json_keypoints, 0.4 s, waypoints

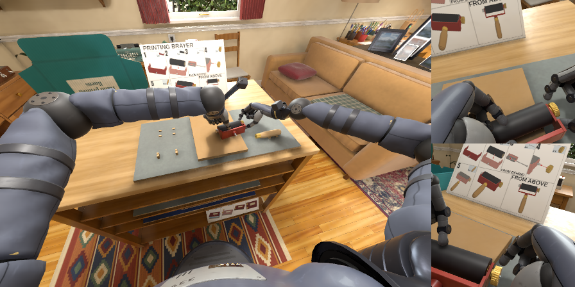R 589 -204 51, 7 56 -82, 93 26 25, 19, tips 15 23 124, 15 71 125, 7 44 74, -10 40 66, -22 39 59. L 551 -117 82, 1 -44 -90, -96 -26 11, 12, tips 15 -28 124, 15 -66 125, 6 -44 75, -10 -40 66, -22 -40 60. Head -8 49. Camera 116 -11 464, 66 -9 -75, -14 -99 0
{"right": {"points": [581.2, -271.6, 149.4, 570.9, -209.1, 45.7, 607.5, -198.9, 55.6], "thumb": [15.2, 22.9, 124.2], "index": [15.4, 70.7, 124.9], "middle": [6.6, 43.6, 74.2], "ring": [-9.8, 40.2, 66.1], "little": [-21.5, 39.2, 59.2]}, "left": {"points": [548.8, -64.6, 189.6, 535.3, -121.2, 83.5, 565.8, -112.8, 79.9], "thumb": [15.1, -28.1, 124.3], "index": [15.0, -65.9, 125.0], "middle": [6.4, -43.9, 74.7], "ring": [-9.7, -40.5, 65.7], "little": [-21.6, -39.5, 59.5]}, "head": [-0.144, 0.850]}

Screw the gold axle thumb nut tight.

{"right": {"points": [573.7, -259.8, 154.9, 573.2, -207.6, 45.8, 602.6, -199.5, 54.0], "thumb": [15.2, 30.9, 123.2], "index": [15.4, 64.9, 123.9], "middle": [6.6, 43.6, 72.3], "ring": [-9.8, 40.2, 64.0], "little": [-20.9, 39.6, 58.2]}, "left": {"points": [548.0, -64.7, 187.3, 533.7, -121.2, 81.1, 565.9, -112.4, 77.4], "thumb": [15.0, -27.8, 124.5], "index": [14.9, -68.0, 125.5], "middle": [6.2, -44.0, 74.1], "ring": [-9.7, -40.4, 65.6], "little": [-21.4, -39.7, 59.6]}}
